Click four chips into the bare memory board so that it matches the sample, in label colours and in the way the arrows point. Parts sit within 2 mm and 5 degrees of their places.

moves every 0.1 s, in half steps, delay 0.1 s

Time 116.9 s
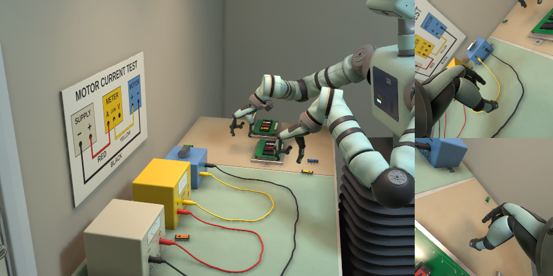C520 R532640635501600500401501517030t513510605i513568605m505537562e594614691 L558626547500600500597500474030t513490605i513431605m505463563e606613478

R403496513500498502500
R403496513500498502500
R407498512499496504500
R413502511
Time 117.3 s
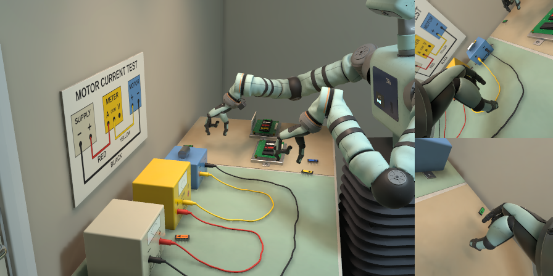C520 R507640638502600500401502514030t513510605i513568605m505537562e585609683 L558626547500600500597500474030t513490605i513431605m505463563e606613478

R424510511501496504500
R436518510
R452518507500498502500
R469514503500498502500
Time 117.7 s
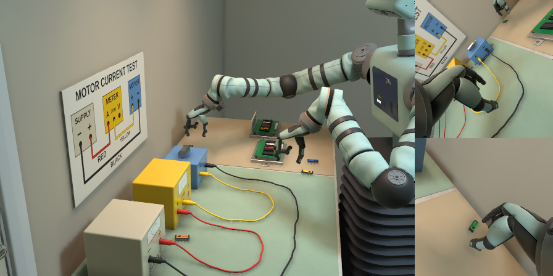C520 R489642641501600500401501512030t513510605i513568605m505537562e578605673 L558626547500600500597500474030t513490605i513431605m505463563e606613478

R486510502
R496504501
hold
R502496500
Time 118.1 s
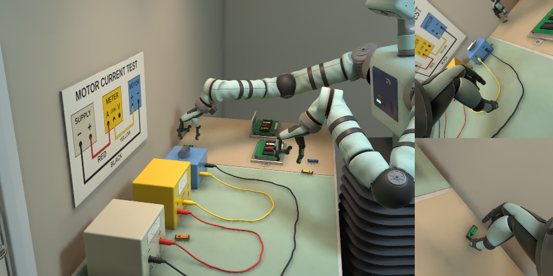C520 R484645641501600500401501511030t513510605i513568605m505537562e576604668 L558626547500600500597500474030t513490605i513431605m505463563e606613478

hold
hold
R502498500
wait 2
R504500501
R502506500
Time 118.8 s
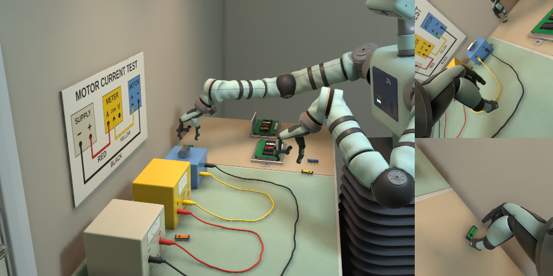C520 R484645641500600500401500511030t513510605i513568605m505537562e576603668 L558626547500600500597500474030t513490605i513431605m505463563e606613478

R500516500
R500522502500502502500
R502522502
R502518500t500502500i500498500
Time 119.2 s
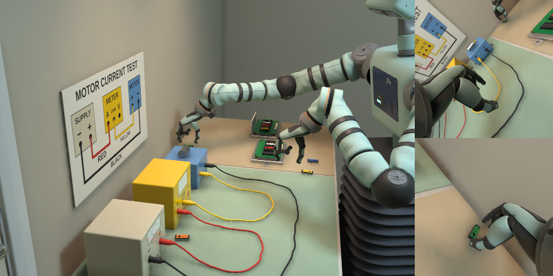C520 R483649641500600500401500511030t513510605i513568605m505537562e576605667 L558626547500600500597500474030t513490605i513431605m505463563e606613478

R504512501t500505500i500496500
R504506501t500502500i500498500
Rt500504500i500496500
Rt500499500i500501500
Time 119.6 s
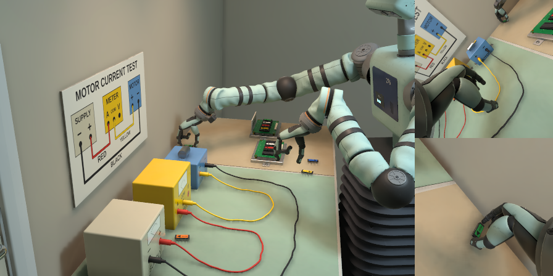C520 R483653641500600500401500512026t513513605i513565605m505537562e576606666 L558626547500600500597500474030t513490605i513431605m505463563e606613478

Rt500502500i500498500
R504498501t500505500i500495500
Rt500505500i500495500
R502498500t500505500i500495500
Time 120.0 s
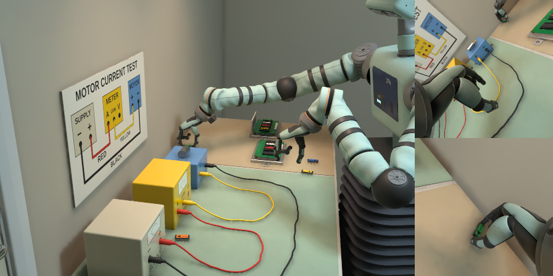C520 R483653641500600500401500512023t513515605i513563605m505537562e576606666 L558626547500600500597500474030t513490605i513431605m505463563e606613478

Rt500502499i500497499
Rt501507499i501494499m500500498
Rt501509498i501492498m500500497
Ri501493499
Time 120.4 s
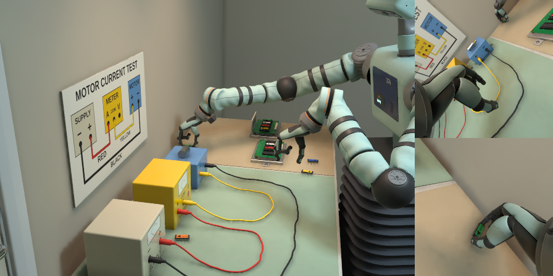C520 R483653641500600500401500512021t513515605i513561605m505537562e576606666 L559626547500600500597500474030t513490605i513431605m505463563e606613478

Rt501509499i501493499m500500497
hold
Rm500500497
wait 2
R504486501i500492499m500500498
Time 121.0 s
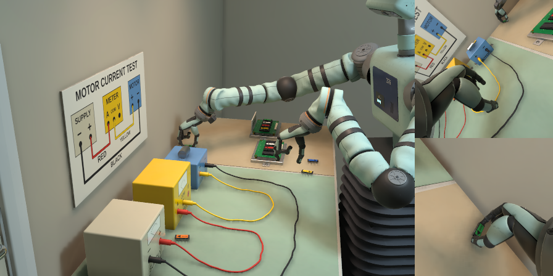C520 R483653641500600500401500512020t513517605i513561605m505537556e576606666 L559626547500600500597500474030t513490605i513431605m505463563e606613478

R508470501500498500500
R524454500500486500500
R540446500500474500500m500501498
R544454501500468500500
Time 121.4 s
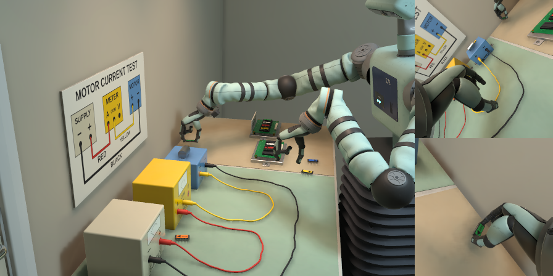C520 R486646641500600500400500505020t513517605i512561605m505537555e577606670 L558626547500600500597500474030t513490605i513431605m505463563e606613478

R542470500498464498500
R538480500498462498500
R535486499500462500500
R533490499500464500500
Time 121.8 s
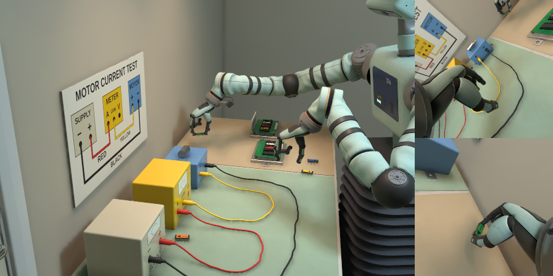C520 R495641641500600500403500478020t513517605i512561606m505538553e582606681 L559626547500600500597500474030t513490605i513431605m505463563e606613478

R533492499498464498500
R532492501498462498500
R531494499500462500500
R530496501500462500500
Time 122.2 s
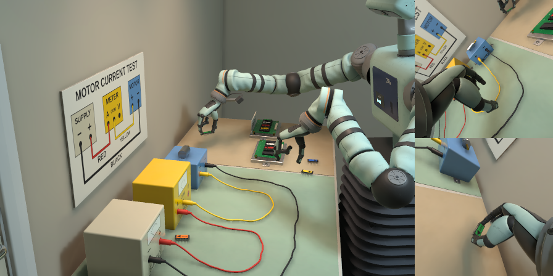C520 R502639641500600500413500451020t513517605i512561605m505538553e586607686 L558626547500600500597500474030t513490605i513431605m505463563e606613478

R530496501498462498500
R531496499498462498500t499508498
R531496499500464500500
R531496499500464500500
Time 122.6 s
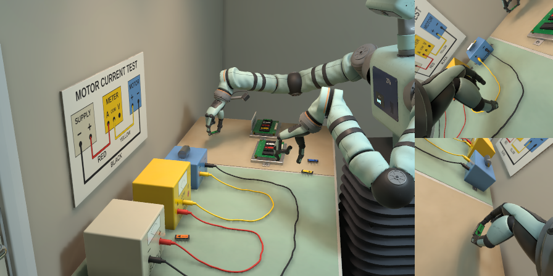C520 R508640641500600500430500428020t513517604i512561606m505538553e588607689 L558626547500600500597500474030t513490605i513431605m505463563e606613478

R530496501500464500500
R530498501500464498500
R531498499500462498500
R529498498500462500500
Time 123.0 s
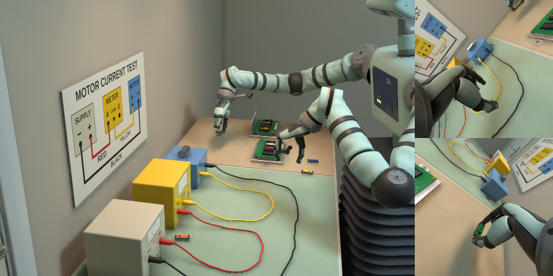C520 R515640641500600500453500412020t512517604i512561606m505538553e589607691 L558626547500600500597500474030t513490605i513431605m505463563e606613478

R528498500500464500500
R530496501500464498500
R531496499500464498500
R531496499500464498500
